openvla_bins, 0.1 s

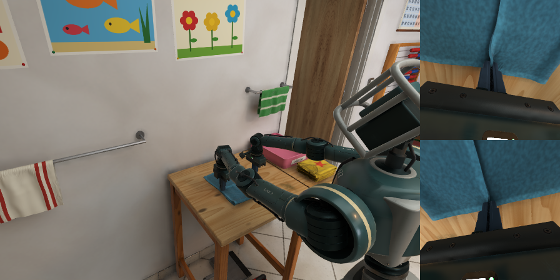R 249 188 1319, 1 91 42, -53 -35 77, 2. L 64 244 1204, -1 90 43, 52 37 -77, 3. Base. Camera 762, 1 -90 -43

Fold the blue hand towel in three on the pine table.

128 128 128 128 128 128 0 128 128 128 128 128 128 0 128 128 128
